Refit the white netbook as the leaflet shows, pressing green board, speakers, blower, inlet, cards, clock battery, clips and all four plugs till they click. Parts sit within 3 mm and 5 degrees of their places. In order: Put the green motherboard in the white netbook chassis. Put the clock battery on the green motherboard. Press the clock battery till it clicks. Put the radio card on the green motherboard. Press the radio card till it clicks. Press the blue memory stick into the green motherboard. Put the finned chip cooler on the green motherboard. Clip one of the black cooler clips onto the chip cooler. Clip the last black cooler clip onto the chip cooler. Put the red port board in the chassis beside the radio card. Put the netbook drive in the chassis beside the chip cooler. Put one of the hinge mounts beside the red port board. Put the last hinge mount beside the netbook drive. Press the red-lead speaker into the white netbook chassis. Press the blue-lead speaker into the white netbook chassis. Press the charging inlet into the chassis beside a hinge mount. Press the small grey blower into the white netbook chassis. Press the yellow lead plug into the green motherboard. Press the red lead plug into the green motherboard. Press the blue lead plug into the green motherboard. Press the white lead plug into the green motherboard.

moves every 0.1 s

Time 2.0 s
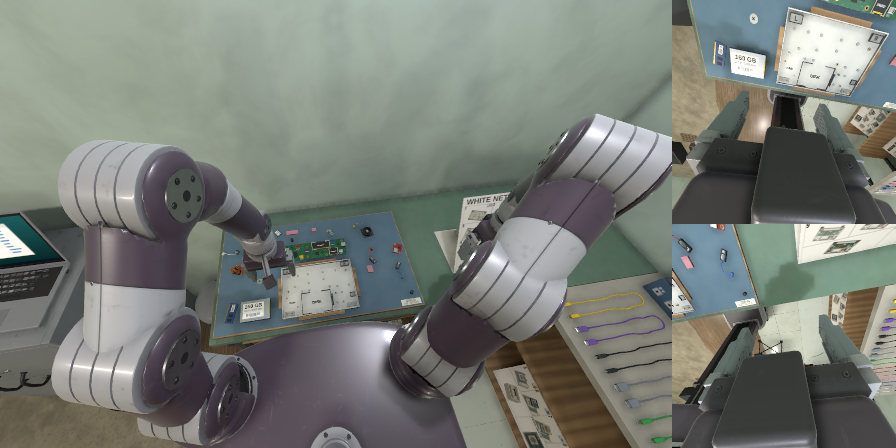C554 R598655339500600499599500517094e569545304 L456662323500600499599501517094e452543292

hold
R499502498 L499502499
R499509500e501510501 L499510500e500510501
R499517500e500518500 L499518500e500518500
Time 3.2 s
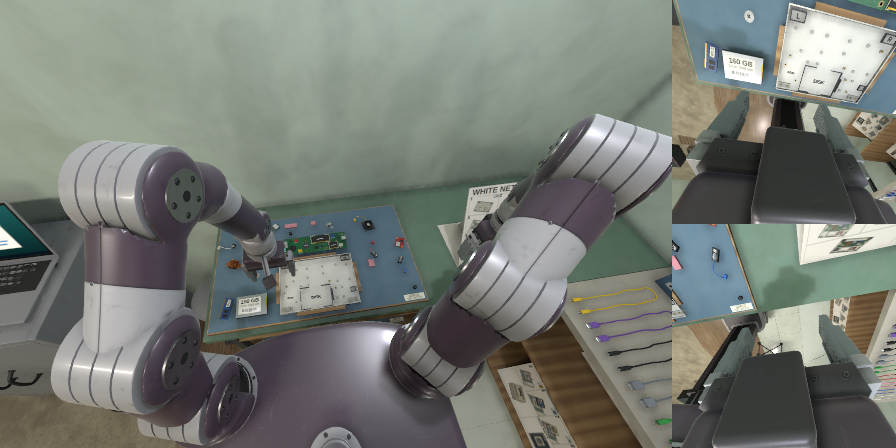C554 R598655339500600500599500517094e569545304 L456662324500600499599501517094e452543292

R495505498 L502503504500505500500
R489512497500500500460 L505508512500512500490
R480524496500500500460 L509517524500522500500
R472535495500500500460 L513524536500532500500
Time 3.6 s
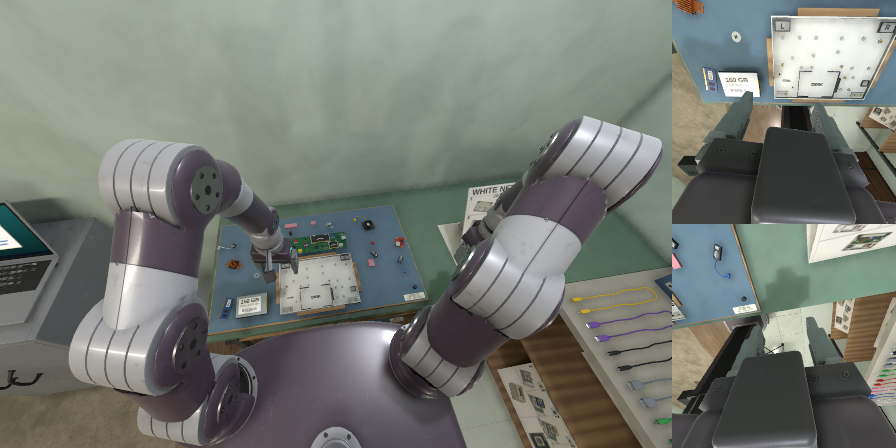C554 R592663338500600499599500517051e569547307 L459667332499600498600501493084e454547299

R464546493500500500463 L518531546501541499500
R459551492 L520535552501546499500
R458552491501500500500 L521536553501548500500
R460551490 L521536553502549500500
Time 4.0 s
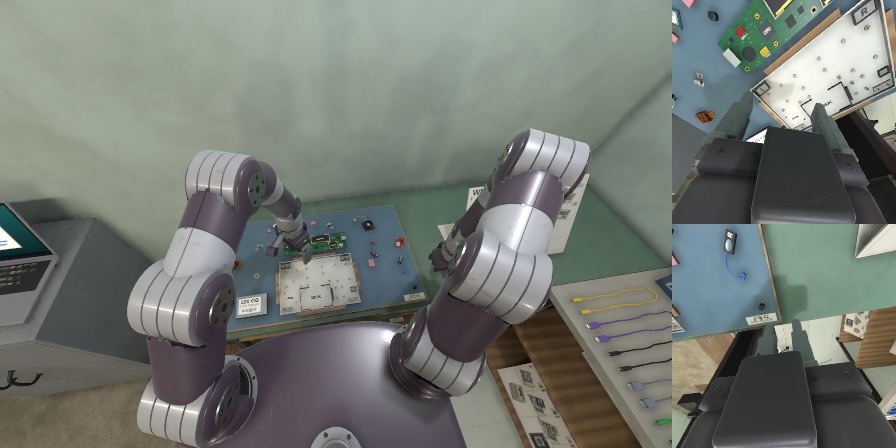C554 R577682335500600499599500517023e568559318 L466681351499600498579499438084e459565315

R467545492 L520535550502546499500
R476537493 L519533546502542499500
R486525496 L514529536502533499500
R493513498 L510524525502523500500
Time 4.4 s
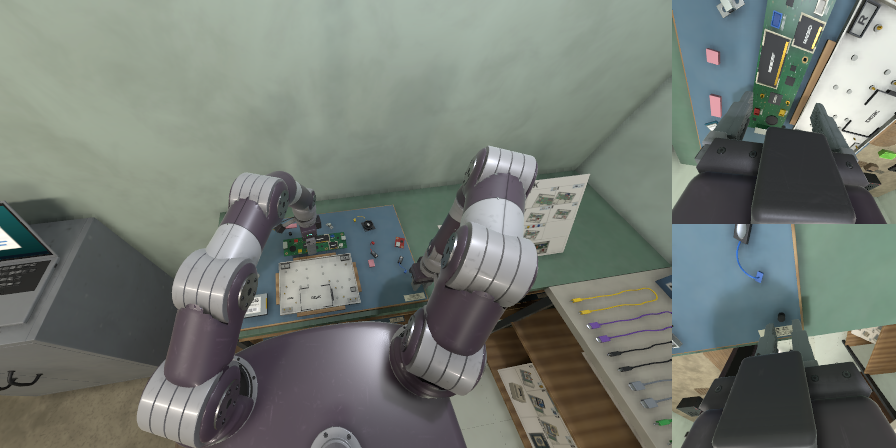C554 R566700332500600499599500517023e565573327 L474697372499600498525498403084e464586326

R497505498 L505516513502513500500
L502508505
L500502501502501499500
hold
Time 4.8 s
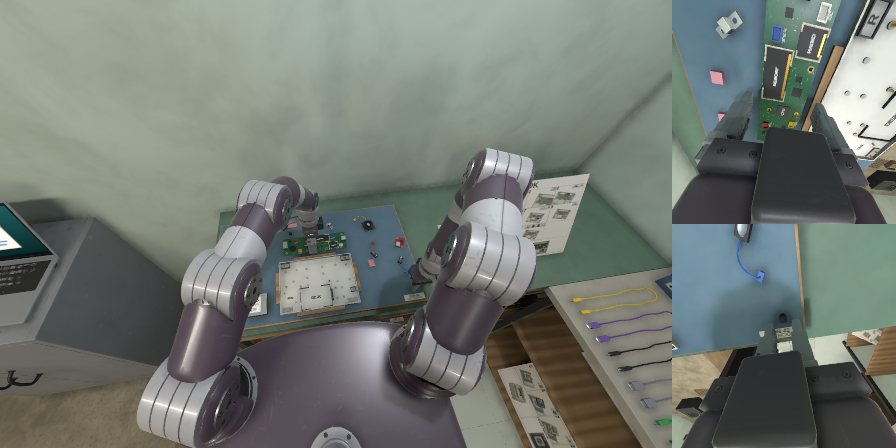C554 R566701332500600500599500517023e565574328 L475700375500600500517500401084e465592328

hold
L499499499500500500500
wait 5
R499498498 L499499498
hold
